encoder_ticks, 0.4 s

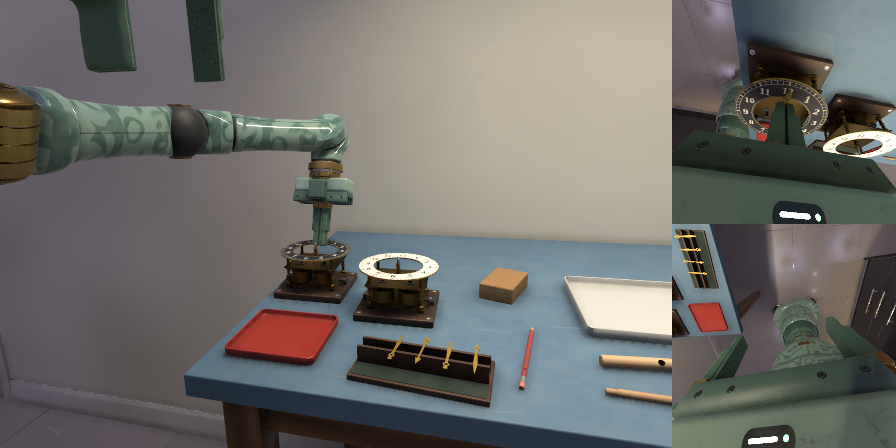R joints 141 3 -92 80 -91 120 -143, 410 42 383, 0 0 -100, 0 -100 0, 110. L joints 83 78 -77 48 147 -121 90, 395 642 93, -7 -34 -94, 98 -21 0, 1. Torso joints 259. Camera 539 -232 352, -12 96 -25, 99 12 -4
3653,2086,1001,2956,1007,3412,426,110,2997,2941,1173,2599,3719,668,3068,1,259

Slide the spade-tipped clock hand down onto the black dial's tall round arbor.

3653,2086,1001,2956,1007,3412,426,110,2996,2943,1173,2601,3720,668,3068,14,259
